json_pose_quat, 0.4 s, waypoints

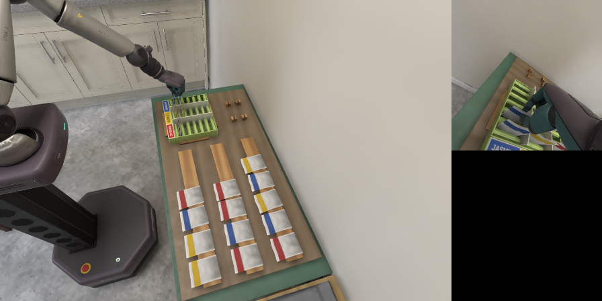R 545 285 111, 3 -1 -100, 99 -12 3, 0, tips 16 38 123, 17 53 125, 6 46 63, -10 43 56, -22 42 51. Base. Camera 519 -515 808, 18 54 -82, 96 -26 3
{"arm": {"position": [0.545, 0.285, 0.111], "rotation": [0.015, 0.747, 0.664, 0.008], "gripper": 0.000, "thumb": [0.016, 0.038, 0.123], "index": [0.017, 0.053, 0.125], "middle": [0.006, 0.046, 0.063], "ring": [-0.010, 0.043, 0.056], "little": [-0.022, 0.042, 0.051]}, "base": [0.000, 0.000, 0.000]}

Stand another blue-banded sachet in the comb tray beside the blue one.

{"arm": {"position": [0.545, 0.285, 0.100], "rotation": [0.014, 0.747, 0.665, 0.007], "thumb": [0.017, 0.047, 0.120], "index": [0.018, 0.043, 0.122], "middle": [0.006, 0.044, 0.064], "little": [-0.021, 0.041, 0.051]}, "base": [-0.001, 0.000, 0.000]}
